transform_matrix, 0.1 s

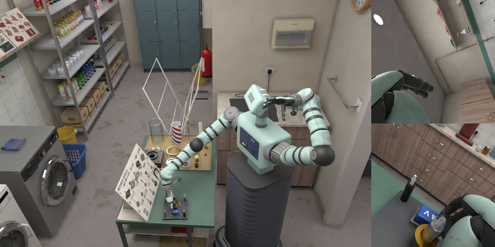R 559 -52 898, -23 13 -97, 50 86 0, 26, tips 13 13 91, 13 66 91, 5 37 62. L 155 257 1630, 81 54 -21, -58 69 -44, 81, tips 13 10 103, 18 -89 104, 3 -90 105. Base. Camera 922 1086 2340, -32 -76 -57, -91 42 -6
right matrix: -0.834 0.503 -0.228 0.559 0.487 0.864 0.128 -0.052 0.261 -0.004 -0.965 0.898; gripper: 0.026; thumb: 0.013 0.013 0.091; index: 0.013 0.066 0.091; middle: 0.005 0.037 0.062
left matrix: 0.097 -0.576 0.811 0.155 -0.482 0.686 0.545 0.257 -0.871 -0.444 -0.211 1.630; gripper: 0.081; thumb: 0.013 0.010 0.103; index: 0.018 -0.089 0.104; middle: 0.003 -0.090 0.105
base: 0.000 0.000 0.000

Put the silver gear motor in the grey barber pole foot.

right matrix: -0.834 0.503 -0.228 0.559 0.487 0.864 0.128 -0.052 0.261 -0.004 -0.965 0.899
